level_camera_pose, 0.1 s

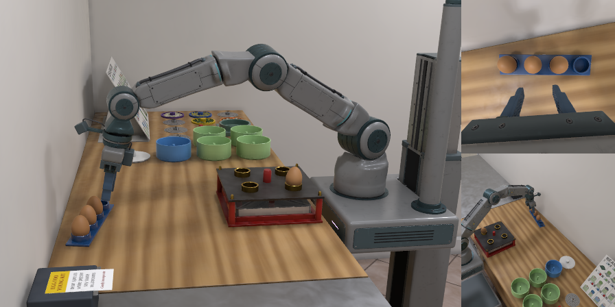R -289 509 1317, -20 98 0, -6 -1 100, 52. Base. Camera 609, 1 30 96, 100 -2 0
R428627579480598500494499600052 B500500500

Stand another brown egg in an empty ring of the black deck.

R417631577475597501502500600052
